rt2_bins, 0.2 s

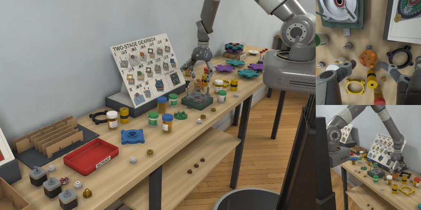R 475 -320 86, 0 0 -100, 94 -35 0, 68, tips 0 -47 176, 30 125 157, 0 45 178, -30 125 157. Base. Camera 221 1211 647, 28 -85 -44, -95 -32 1

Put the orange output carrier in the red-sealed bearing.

0 128 128 118 128 128 128 141 128 128 128 128 128 128 128 128 128 128 128 128 128 128 128
